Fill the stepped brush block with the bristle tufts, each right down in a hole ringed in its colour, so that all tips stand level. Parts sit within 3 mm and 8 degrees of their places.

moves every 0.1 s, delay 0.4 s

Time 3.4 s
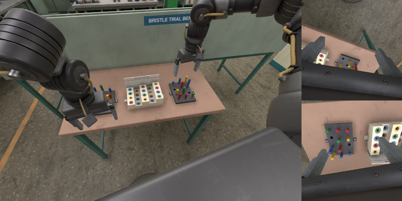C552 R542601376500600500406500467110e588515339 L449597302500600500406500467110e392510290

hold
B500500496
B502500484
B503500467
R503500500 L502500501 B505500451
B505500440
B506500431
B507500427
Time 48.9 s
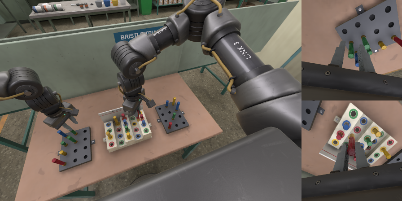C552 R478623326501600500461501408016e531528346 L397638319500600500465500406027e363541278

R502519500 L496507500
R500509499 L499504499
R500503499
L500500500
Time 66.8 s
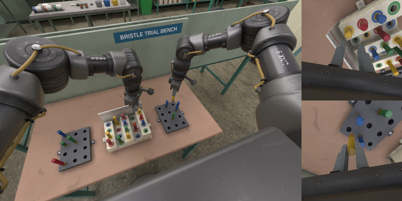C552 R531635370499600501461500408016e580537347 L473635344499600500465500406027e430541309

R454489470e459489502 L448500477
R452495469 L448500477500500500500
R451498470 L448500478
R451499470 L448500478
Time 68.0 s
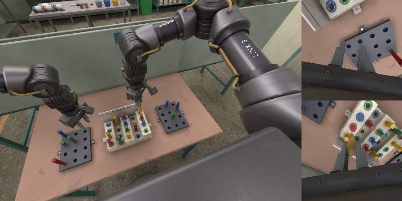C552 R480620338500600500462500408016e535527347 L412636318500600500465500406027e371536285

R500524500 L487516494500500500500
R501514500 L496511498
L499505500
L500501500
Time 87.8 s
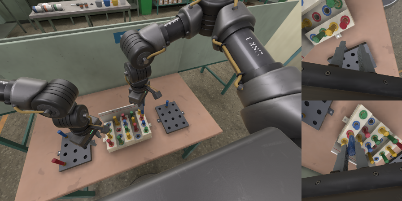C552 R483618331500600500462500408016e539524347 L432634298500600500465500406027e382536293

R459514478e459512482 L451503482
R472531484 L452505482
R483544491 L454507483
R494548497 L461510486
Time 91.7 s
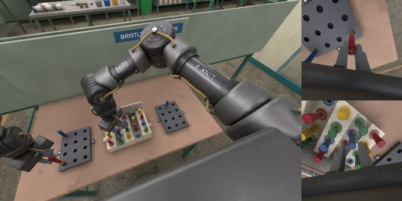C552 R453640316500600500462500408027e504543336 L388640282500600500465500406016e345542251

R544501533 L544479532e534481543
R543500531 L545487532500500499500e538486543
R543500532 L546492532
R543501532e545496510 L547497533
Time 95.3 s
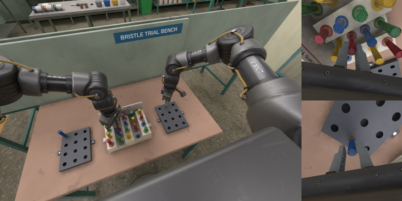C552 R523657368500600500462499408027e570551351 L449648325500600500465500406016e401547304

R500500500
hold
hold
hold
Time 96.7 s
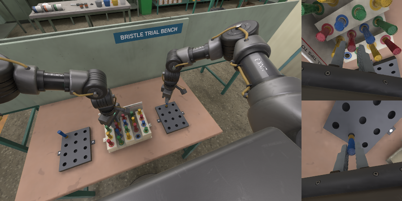C552 R523650368499600500462499408016e571547350 L449644325500600500465500406027e400544303

R451472479e461483499 L457500495
R449480478e456488498 L457500495
R446488478e451493497 L457501494
R446495477e449497495 L458500494
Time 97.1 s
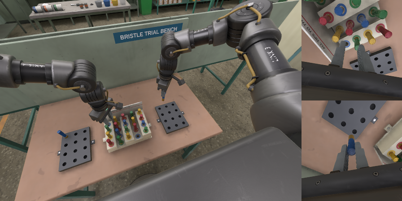C552 R513630364499600500462500408016e566534350 L441635324500600500465500406027e393536300

R445499476 L458500494
R445500476 L458500495
R445499476 L458501495
R445500476 L458502495
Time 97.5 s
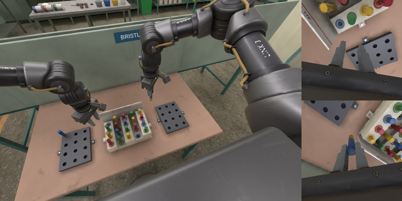C552 R493621356500600500461500408016e550528349 L424635322500600500465500406027e381535292

R445500476 L458502494
R445500476e446504476 L458503494
R446501477e447503472 L458505494
R448506478 L459507495
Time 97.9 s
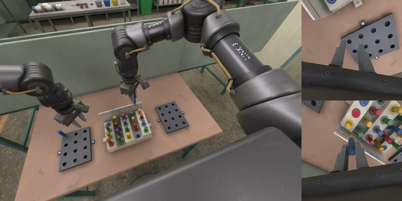C552 R471620347500600500461500408016e529529346 L408635320500600500465500406027e370534284

R457522481 L462510495
R467537486 L466512496
R480545492 L474514497
R490543496 L482514498
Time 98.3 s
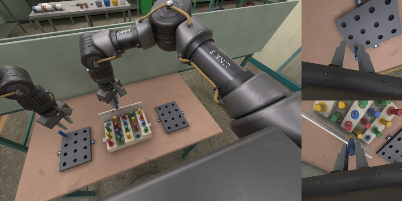C552 R449621337500600499461499408016e507531337 L391636318500600500465500406027e361535275

R497533499 L492512500
R500523500 L497509500
R501510500 L500505499
hold
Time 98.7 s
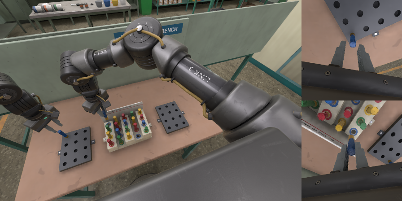C552 R435633331500600499462499408016e493541328 L377641317501600500465500406027e356538270

R500500500
hold
hold
R501501499 L501503500
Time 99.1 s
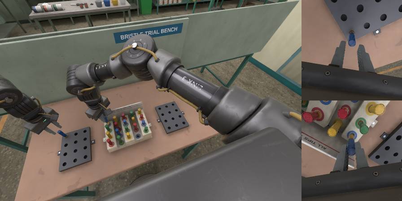C552 R434643331500600499462499408016e491549327 L374645316500600500465500406027e355541269

R501504499 L501506500
R501510499 L501511500
R501514500 L501513500
R500517499e497509497 L501514500
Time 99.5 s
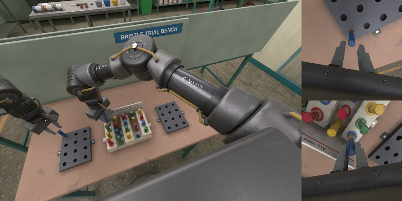C552 R434643331500600500462500408016e491549327 L375645316500600500465500406027e355541269

R501518500 L500512501
R501512500 L500510500
R501504500 L500508500
R501502500500501499500 L500505501
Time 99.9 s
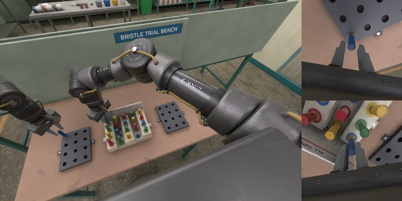C552 R434647331499600499462499408016e490551327 L375649316500600500465500406027e356544270

R501500500
hold
hold
R501500500500500500511 L500499500500500500473
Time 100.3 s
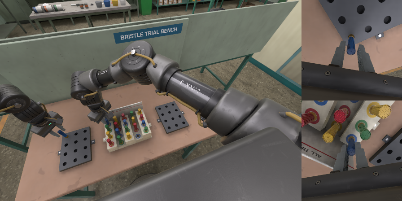C552 R434649331499600500462500408016e490552326 L375653316500600500465500406027e356547271

hold
hold
hold
R500498500 L501498500
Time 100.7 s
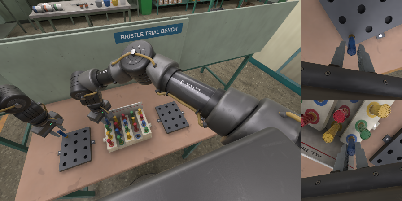C552 R434649330500600500461500408016e490552326 L375653316500600500465500406027e356547271

R500494500 L501491500e501491500
R501488500 L501482500
R506480501 L504467500
R514474502 L510456500
R526474504e524476519 L520451500
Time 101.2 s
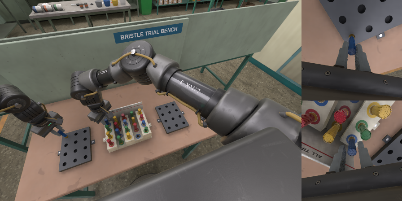C552 R434649330500600500461500408027e490552326 L375653316500600500465500406015e356547271

R535478505 L530453500
R542483507 L540458500
R544488507500500500540 L546467500
R544490507500500499540 L550475500
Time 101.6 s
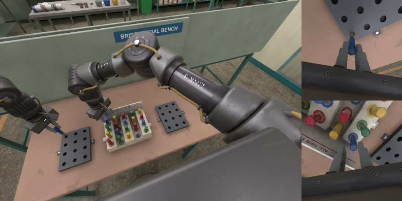C552 R437640331500600500461500408027e494546329 L377641316500600500465500406015e356537269

R543491507500500499540e538488518 L553482499
R543491507499500500535e541488517 L556490499
R545492507 L558495499
R545493507 L558498500
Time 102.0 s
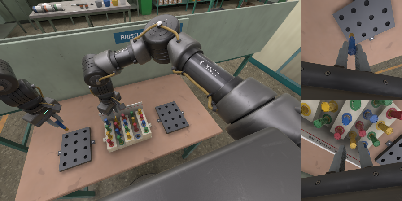C552 R452634333499600500461500408027e507540339 L391625316500600500465500406015e360528271

R545494507500500499500 L558500499
R545495507 L558500499e540498529
R545495507 L558500499500500500500e543497528
R545495507 L558499500e545497526
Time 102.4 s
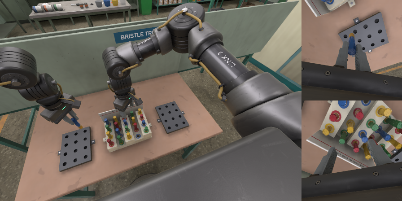C552 R469631336499600500461500408070e524536346 L412620316500600500465500406015e370524281

R545496507 L558500499
R545496507 L557500499
R545496507e545494499 L557501499
R544496507e545494497 L556504500
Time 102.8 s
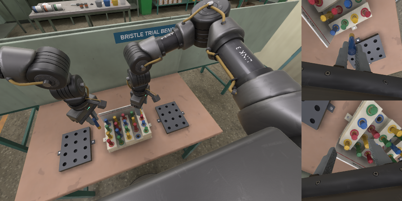C552 R487629338500600500461500408070e541534349 L435620315500600500465500406015e386523292

R544496507e545496495 L554511499
R542497506e542497493 L545525499
R540497506 L534537499
R534498506 L518542500
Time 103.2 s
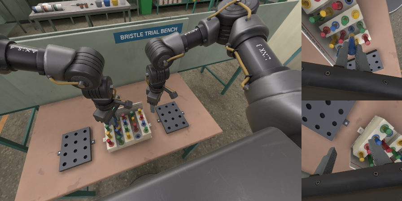C552 R505627341500600500461500408070e559532350 L458620315500600500465499406015e405524301

R527498505 L505539500
R518499503 L499531500
R511499501 L499520500
R506499500 L499509499
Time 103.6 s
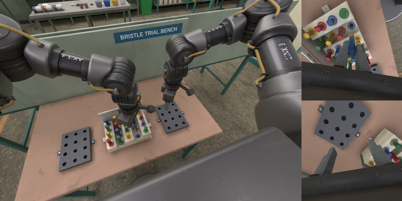C552 R522625344500600500461500408070e576530347 L477629315499600499465499406015e423532307

L500503499
hold
hold
hold
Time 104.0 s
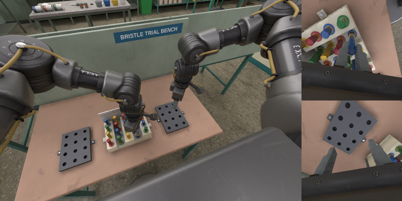C552 R531625345500600500461500408070e586531345 L478642315500600500465500406015e426542308

hold
L500501500
R500500500 L500503500
L500508500
L499513500
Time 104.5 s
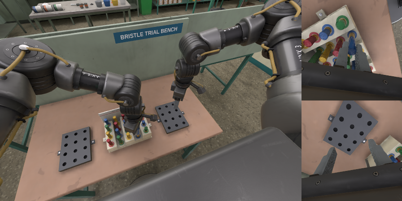C552 R531625345500600500461500408070e586531344 L478643314500600500465500406015e426542309

L499517500
L500518500
L500511500
L500503500
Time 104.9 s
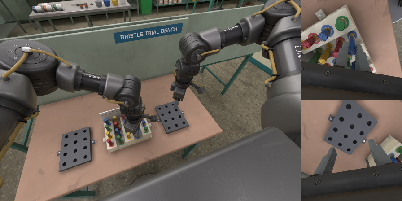C552 R531625345500600500461500408070e586531344 L478645314500600500465499406016e426543309

L500501500
L500499501500500500511
hold
L500499500
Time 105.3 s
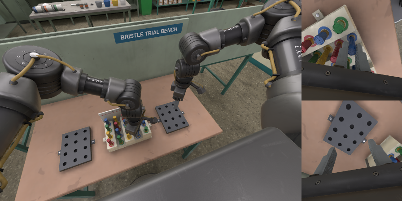C552 R531625345500600500461500408070e586531345 L478648315500600500465500406016e427547309

hold
L500498499
L499492500
L499483500
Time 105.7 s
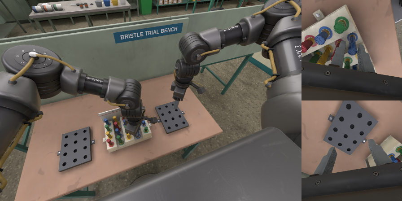C552 R531625345500600500461500408070e586531344 L478648315500600500465500406027e427546309

L497470502
L495461504500500500540
L488456511500500500540
L480457517500500500538
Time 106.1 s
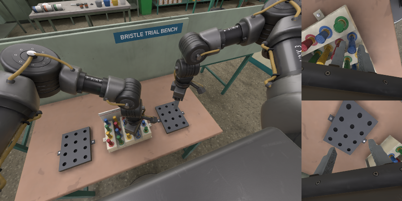C552 R531625345500600500461500408070e586531344 L478646314500600500465500406027e427546309

L472463523
L468469526
L470478525
L474484523e486485493
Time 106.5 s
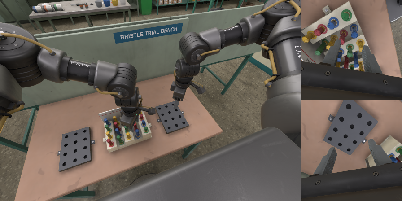C552 R531625345500600500461500408070e586531345 L475631317500600500465500406053e423535307

L481491516
L487494511
L494498505
hold
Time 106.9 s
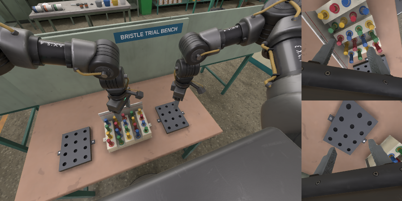C552 R531625345500600500461500408070e587531344 L464619327500600500465500406070e414525304

hold
hold
hold
hold
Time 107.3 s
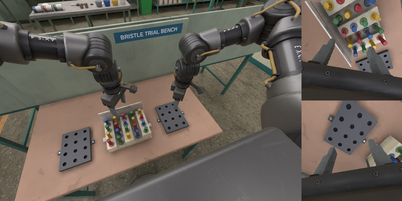C552 R531625345500600500461500408070e586531344 L459617331500600500465500406070e411523302

hold
hold
hold
hold
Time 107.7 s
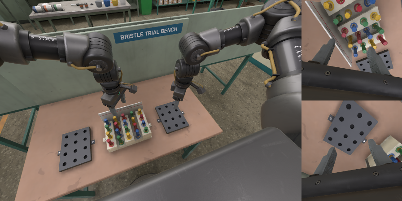C552 R531625345500600500461500408070e586531344 L459617331500600500465500406070e411523302

hold
hold
hold
hold
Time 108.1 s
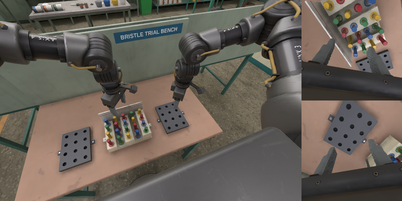C552 R531625345500600500461500408070e586531344 L459617331500600500465500406070e411523302

done
